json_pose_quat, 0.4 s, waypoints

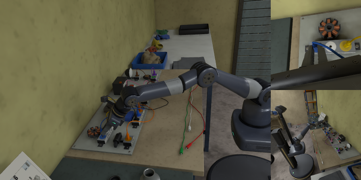R 776 356 63, 62 14 -77, 21 -98 0, 12. Base. Camera 372 1089 684, 26 -85 -46, -96 -24 -11
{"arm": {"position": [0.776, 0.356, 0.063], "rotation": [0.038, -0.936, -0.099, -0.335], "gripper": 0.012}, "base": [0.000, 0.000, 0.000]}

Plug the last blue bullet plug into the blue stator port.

{"arm": {"position": [0.777, 0.356, 0.053], "rotation": [0.041, -0.936, -0.092, -0.338], "gripper": 0.000}, "base": [0.000, 0.000, 0.001]}
